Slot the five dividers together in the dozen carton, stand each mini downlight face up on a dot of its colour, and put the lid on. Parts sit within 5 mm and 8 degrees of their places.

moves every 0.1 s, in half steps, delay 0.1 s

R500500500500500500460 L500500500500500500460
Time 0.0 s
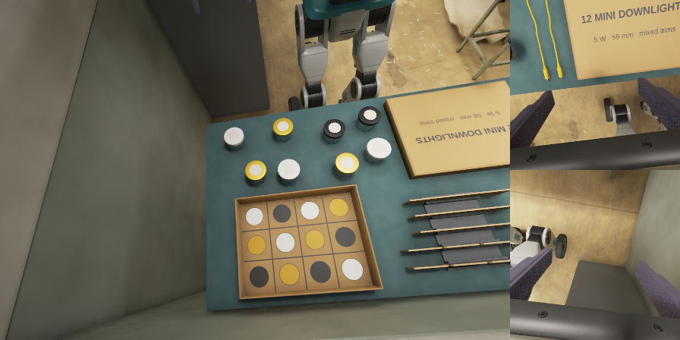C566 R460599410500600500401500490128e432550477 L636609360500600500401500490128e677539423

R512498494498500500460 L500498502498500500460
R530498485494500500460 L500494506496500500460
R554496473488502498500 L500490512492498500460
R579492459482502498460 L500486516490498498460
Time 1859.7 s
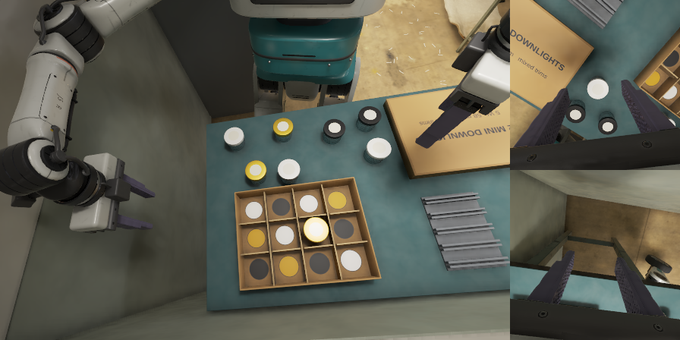C566 R416625279500600500491500600063e398566352 L566606310500600500436500423080e635546340

hold
L494516504
L486534510
L478554518
L470570525e488502480
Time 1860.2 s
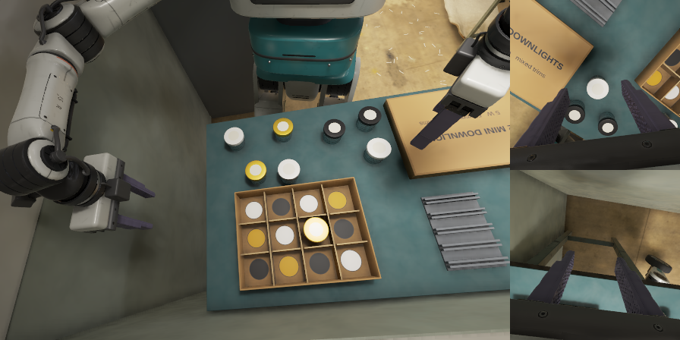C566 R416625279500600500491500600063e398566352 L565609311500600500436500423080e634546339

L466584529e482502472
L466590529e475506464
L470586525
L478574518
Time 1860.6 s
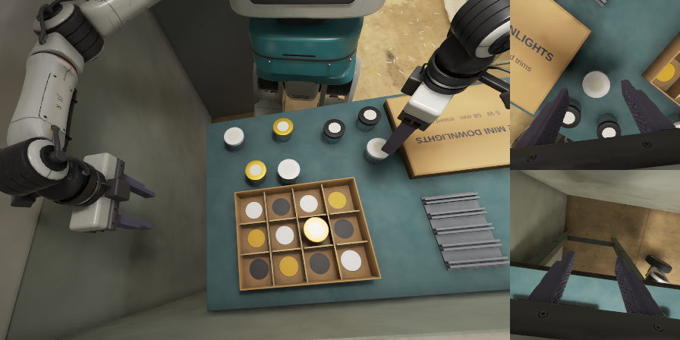C566 R416625279500600500491500600063e398566352 L558627317501600500436501423080e630547333

L488556510
L494538504
L498520502
L500506500
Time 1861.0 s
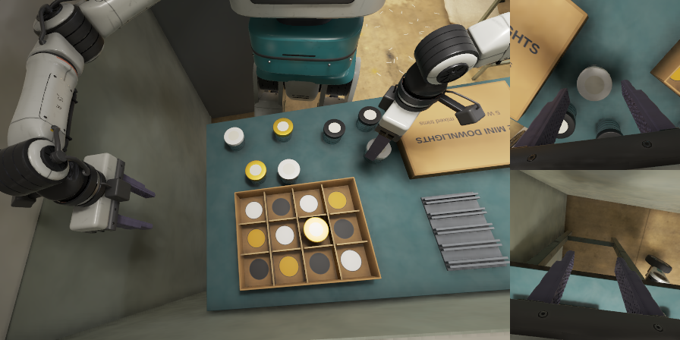C566 R416625279500600500491500600063e398566352 L555640320500600500436500423080e626550327

hold
hold
L504484496
L510466490
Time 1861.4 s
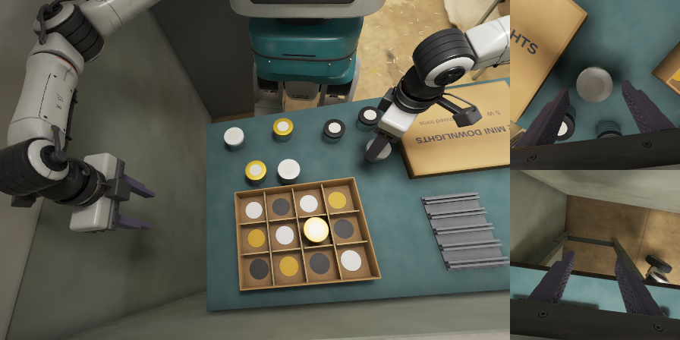C566 R416625279500600500491500600063e398566352 L555641320500600500436500423080e626551327

L518446484
L524430480
L530414475
L532406473
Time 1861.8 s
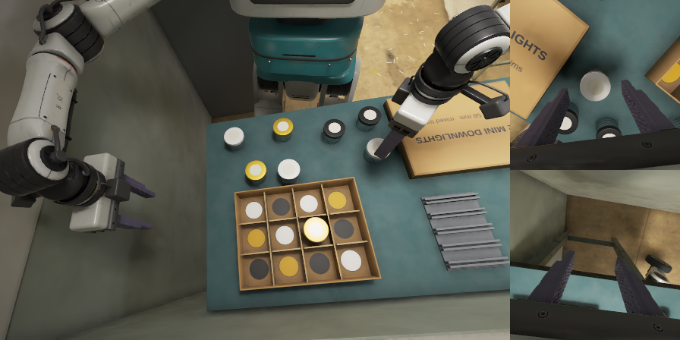C566 R416625279500600500491500600063e398566352 L558630317500600500436500423080e631549333

L530412477
L526426480
L518446484
L512464490
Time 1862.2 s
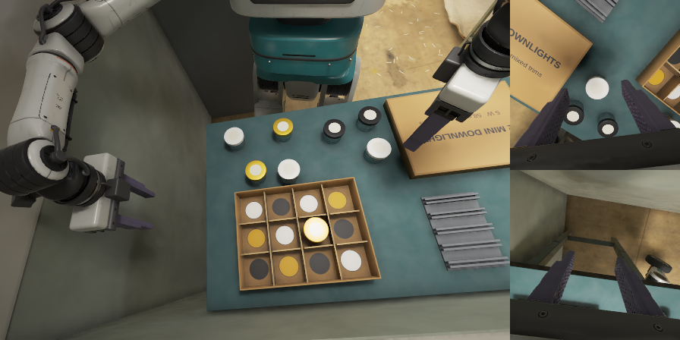C566 R416625279500600500491500600063e398566352 L565611312499600500436500423080e635548339

L506482494
L502494498
hold
hold
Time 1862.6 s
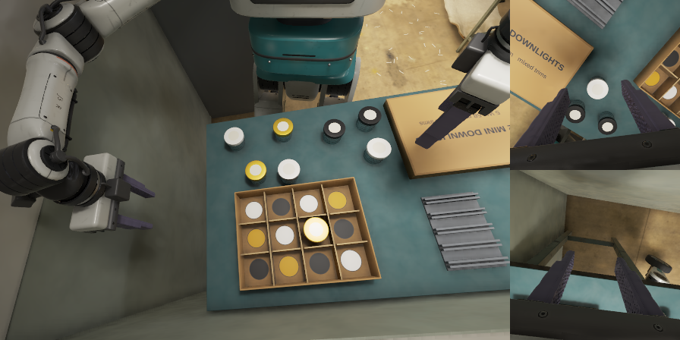C566 R416625279500600500491500600063e398566352 L566606310500600500436500423080e635547340

L494516504e498496500
L486534510e496496496
L478552518
L470570527
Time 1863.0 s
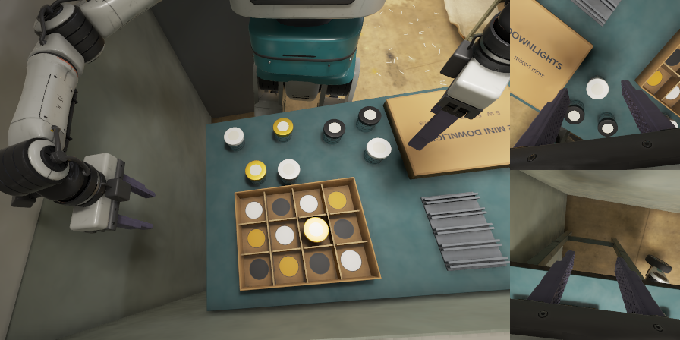C566 R416625279500600500491500600063e398566352 L564611312500600500436500423080e634546339

L466586529
L464592529
L470586525e475510464
L478574518e479508470
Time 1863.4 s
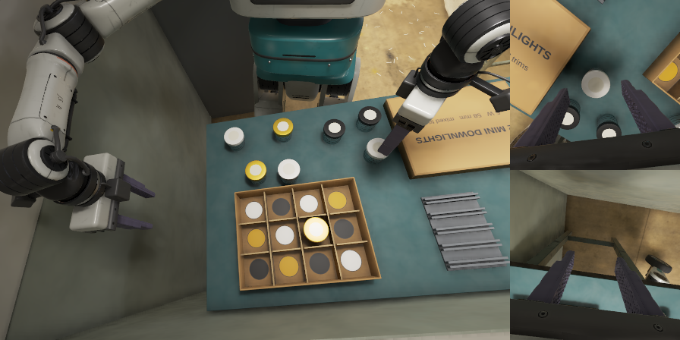C566 R416625279500600500491500600063e398566351 L557629318501600500436501423080e630549333

L488556510
L494538504
L498520500
hold
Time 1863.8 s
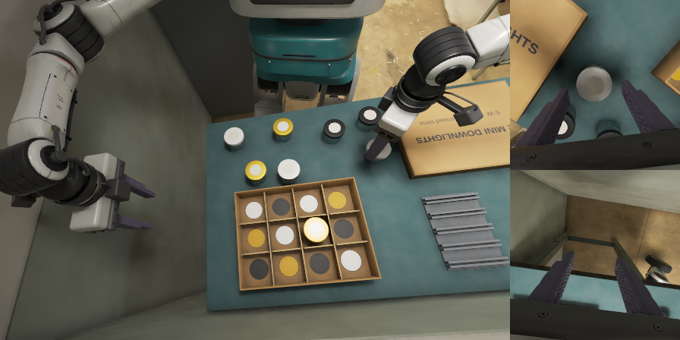C566 R416625279500600500491500600063e398566351 L555641320500600500436500423080e626551327

hold
hold
L506484496
L512466492
L518446486
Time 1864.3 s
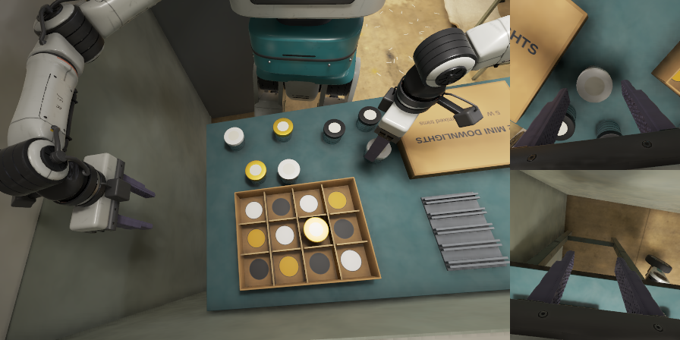C566 R416625279500600500491500600063e398566352 L555640319500600500436500423080e627551328

L522430480
L528414476
L532406473e521482536
L530412475
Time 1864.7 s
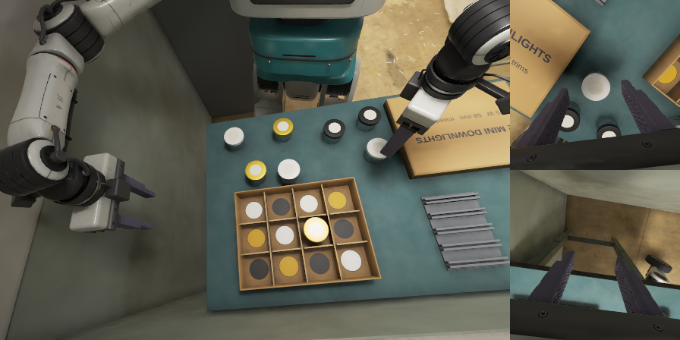C566 R416625279500600500491500600063e398566352 L560625315500600500436500423080e632549335

L526426480
L520446486
L512464490
L506482494
